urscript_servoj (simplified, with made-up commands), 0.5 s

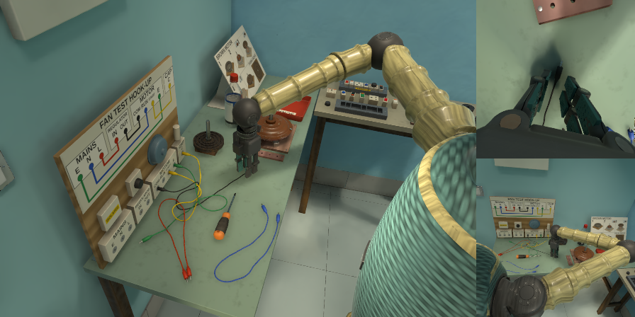R joints 101 62 65 118 -93 -78 163, 632 -322 29, -2 -6 -100, -95 31 0, 28. Torso joints 529. Camera 234 492 835, 36 -67 -65, -87 -49 2
servoj([1.7633, 1.0820, 1.1403, 2.0554, -1.6291, -1.3604, 2.8493])
rq_move(190)
set_torso([0.529])

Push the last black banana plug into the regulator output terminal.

servoj([1.7314, 1.0797, 1.1473, 2.0496, -1.6519, -1.3463, 2.8523])
rq_move(254)
